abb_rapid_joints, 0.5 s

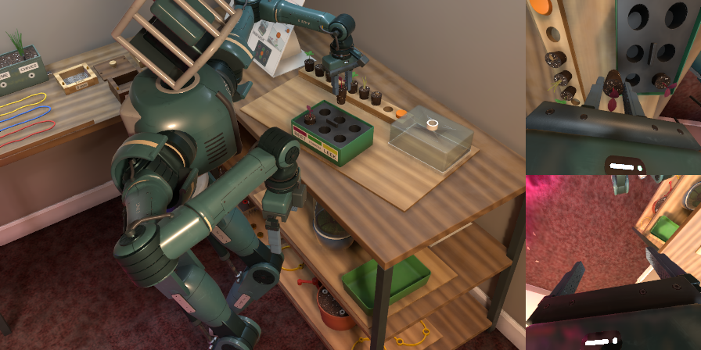R joints 126 60 -100 122 -64 98 -118, 344 -235 301, 0 0 -100, 0 100 0, 110. L joints 79 101 -82 114 -89 87 -32, 307 490 150, 1 1 -100, -71 -71 -1, 33. Torso joints 387. Base. Camera 617 -1012 1191, -27 69 -67, 95 31 -7
T_ROB_R: MoveAbsJ [125.6,60.2,-100.5,122.4,-64.2,98.0,-117.6], vmax, fine, tool0;
T_ROB_R: g_MoveTo 110.0;
T_ROB_L: MoveAbsJ [79.5,101.5,-81.7,114.5,-89.5,86.9,-31.9], vmax, fine, tool0;
T_ROB_L: g_MoveTo 33.2;
Set_torso [386.6];
Set_base [0.0,0.0,0.0];

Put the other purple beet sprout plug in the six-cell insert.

T_ROB_R: MoveAbsJ [125.7,60.2,-100.4,122.3,-64.1,98.1,-117.7], vmax, fine, tool0;
T_ROB_L: MoveAbsJ [80.9,109.3,-84.7,125.9,-89.6,85.3,-28.3], vmax, fine, tool0;
T_ROB_L: g_MoveTo 31.4;
Set_torso [385.4];
Set_base [-0.1,0.0,0.0];
